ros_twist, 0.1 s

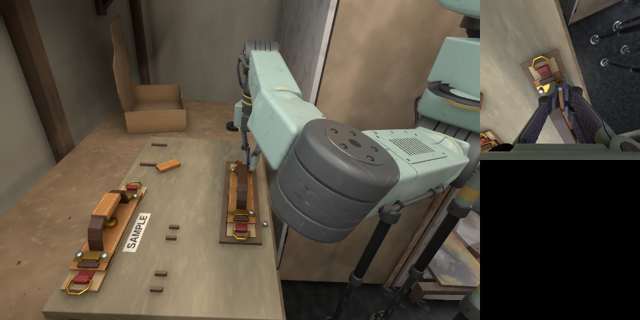R 530 -210 78, 0 0 -100, -84 54 0, 9. Base. Camera 684 340 436, -19 -82 -53, -98 19 6

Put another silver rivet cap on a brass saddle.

twist: {linear: {x: -0.004, y: 0.002, z: -0.036}, angular: {x: 0.00, y: 0.00, z: 0.00}}
gripper: {position: 0.001}
cmd_vel: {linear: {x: 0.000, y: 0.000}, angular: {z: 0.00}}
